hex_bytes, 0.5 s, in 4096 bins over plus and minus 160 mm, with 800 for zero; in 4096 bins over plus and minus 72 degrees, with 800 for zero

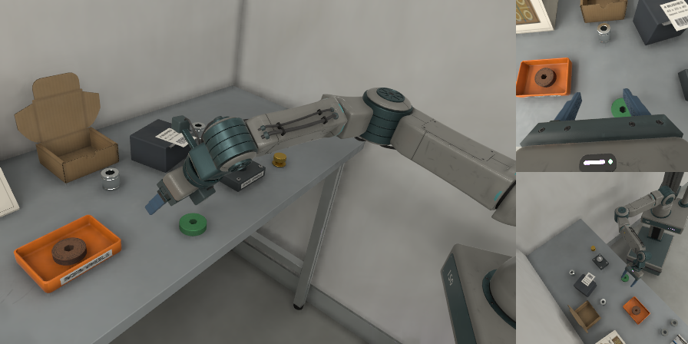R -117 484 618, -49 80 35, 59 1 81, 78. Camera 575, 7 54 84, 99 -12 0

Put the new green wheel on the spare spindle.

6949C488878A8038924B2
